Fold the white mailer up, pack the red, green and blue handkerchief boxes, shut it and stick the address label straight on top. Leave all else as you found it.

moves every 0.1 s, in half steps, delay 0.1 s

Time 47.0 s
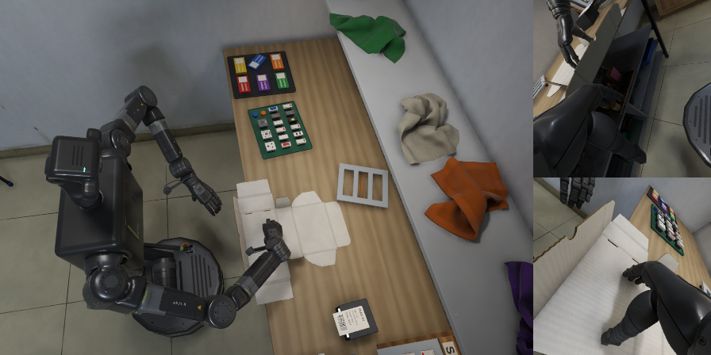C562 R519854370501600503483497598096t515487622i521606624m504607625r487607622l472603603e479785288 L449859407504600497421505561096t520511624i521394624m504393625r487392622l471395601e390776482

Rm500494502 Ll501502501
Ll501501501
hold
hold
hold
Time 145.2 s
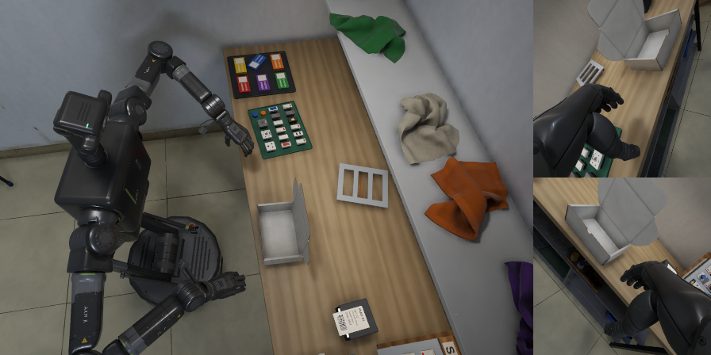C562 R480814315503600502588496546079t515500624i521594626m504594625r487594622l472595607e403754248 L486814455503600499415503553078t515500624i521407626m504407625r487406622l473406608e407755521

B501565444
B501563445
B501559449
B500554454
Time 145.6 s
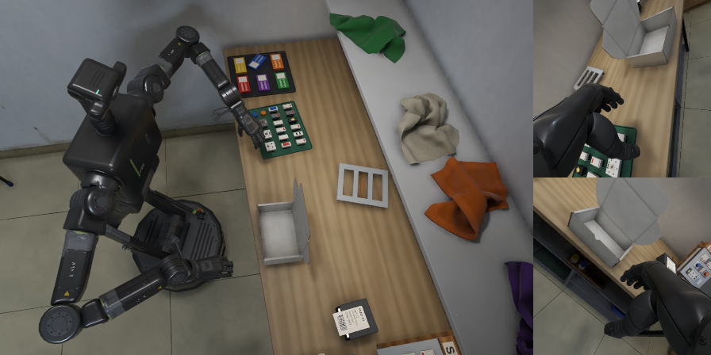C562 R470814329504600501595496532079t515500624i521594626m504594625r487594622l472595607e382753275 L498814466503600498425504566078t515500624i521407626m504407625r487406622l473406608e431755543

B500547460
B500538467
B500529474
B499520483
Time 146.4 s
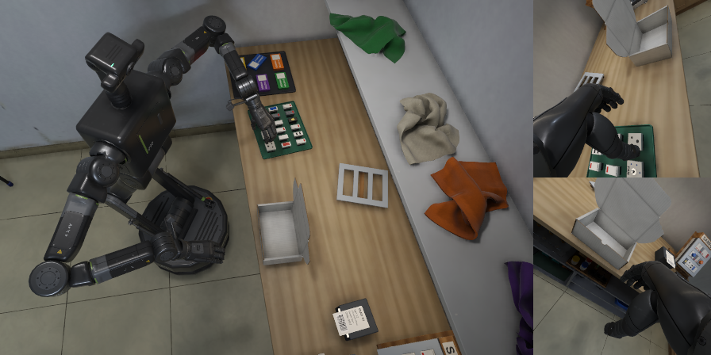C562 R463814341504600501598496519079t515500624i521594626m504594625r487594622l472595607e367753303 L509814473502600498434503575078t515500624i521407626m504407625r487406622l473406608e456756561

hold
hold
R502498502
hold
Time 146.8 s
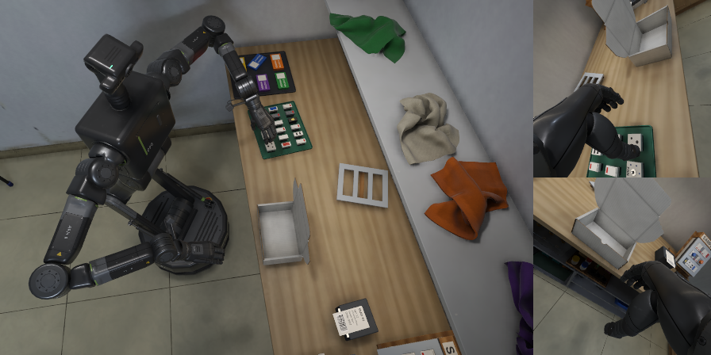C562 R463814341504600501598496519079t515500624i521594626m504594625r487594622l472595607e367753303 L509814473502600498434503575078t515500624i521407626m504407625r487406622l473406608e456755561

R500500498
hold
hold
L489504547500486500500
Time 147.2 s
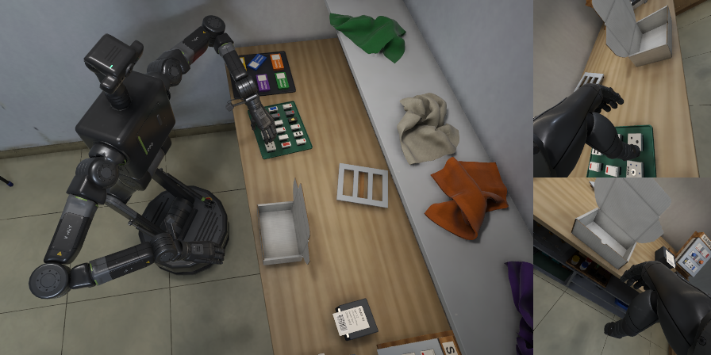C562 R463814340504600501598496519079t515500624i521594626m504594625r487594622l472595607e367753303 L509814473502600498434503575078t515500624i521407626m504407625r487406622l473406608e456755561

L480508596500474500500
L471512630502464502500
L469510627500464502500
L471510626500464502500
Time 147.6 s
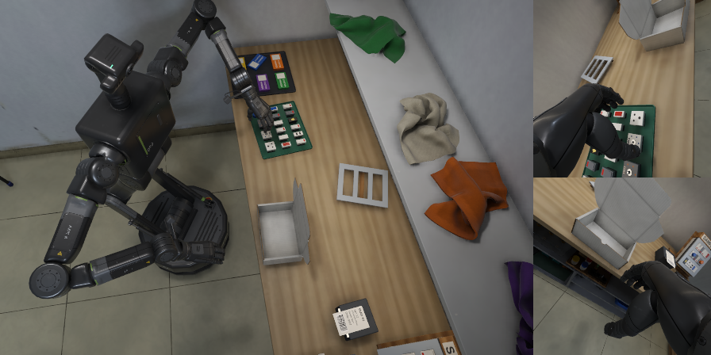C562 R463814341504600501598496519079t515500624i521594626m504594625r487594622l472595607e367753303 L505816491502600498422503563078t515500624i521406626m504406625r487406622l473406608e447738565

L473510624500466502500
L473512624500464502500
L473512626502464502500
L473512626502464502500
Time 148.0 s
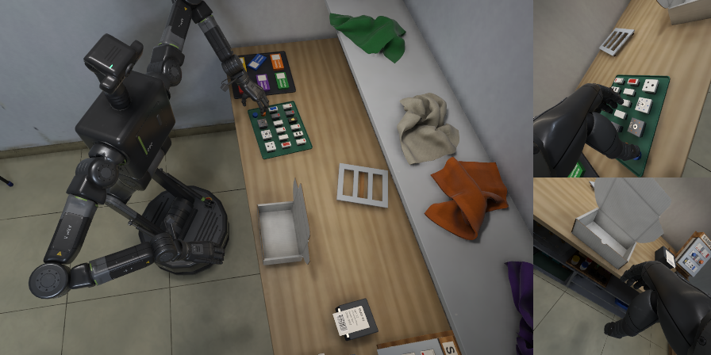C562 R463814341504600501598496519079t515500624i521594626m504594625r487594622l472595607e367753303 L499819518502600498408502540078t515500624i521406626m504406625r487406622l473406608e431719565

L473512626502464502500
L471512624502464502500
L473512624502466502500
L473512624502466502500
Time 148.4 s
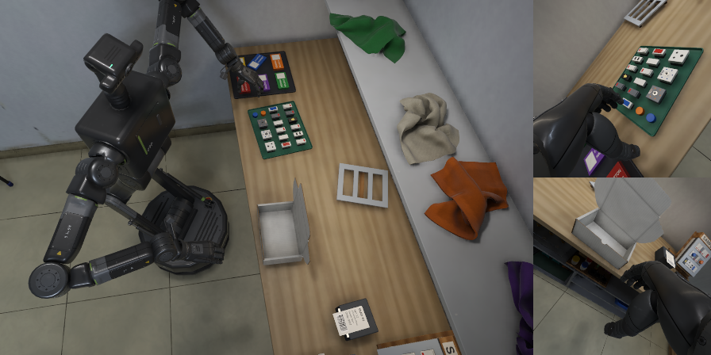C562 R462814341504600501598496519079t515500624i521594626m504594625r487594622l472595607e367753303 L494821540501600499402501519078t515500624i521406626m504406625r487406622l473406608e422716566

L473512624500466502500
L473512622500464500500
L476514618502466500500
L480526600502470502500
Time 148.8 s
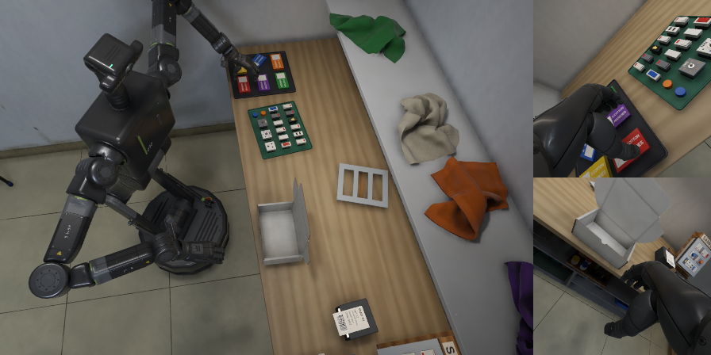C562 R462814341504600501598496519079t515500624i521594626m504594625r487594622l472595607e367754303 L488823565501600499400501496078t515500624i521406626m504406625r487406622l473406608e415716565

L484540577502478502500
L491560547502486500500
L495568526502492500500
L499550506
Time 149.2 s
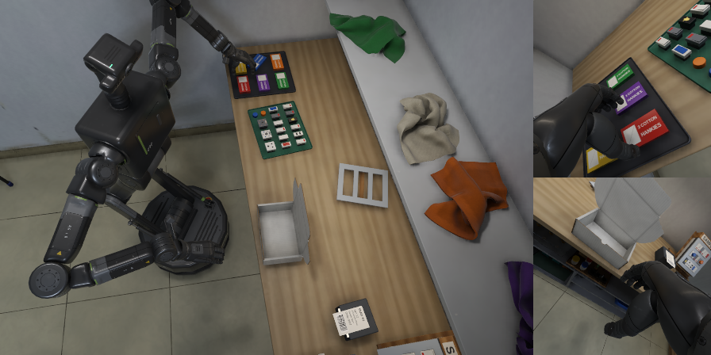C562 R463814341504600501598496519079t515500624i521594626m504594625r487594622l472595607e367754303 L485833579500600500402500482078t515500624i521406626m504406625r487406622l473406608e413723567

hold
hold
hold
hold
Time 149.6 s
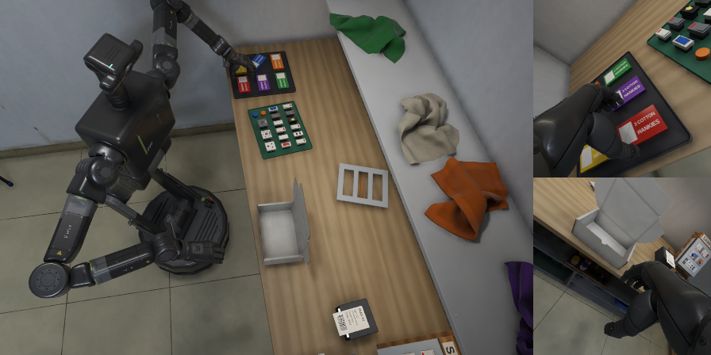C562 R463814341504600501598496519079t515500624i521594626m504594625r487594622l472595607e367754303 L485837579500600500402500481078t515500624i521406626m504406625r487406622l473406608e412730569

hold
hold
L502498498
hold
L502498496
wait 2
